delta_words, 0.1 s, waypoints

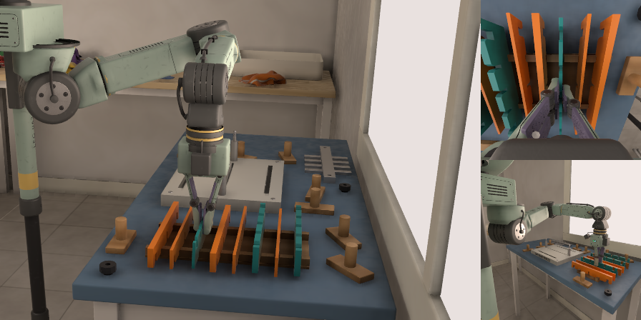R -51 419 1008, 0 100 0, -100 0 9, 4. Base. Camera 468, 1 29 96, 100 -4 0

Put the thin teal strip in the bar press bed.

R up 16 away 1 tipaway 0 close 4 B500500500
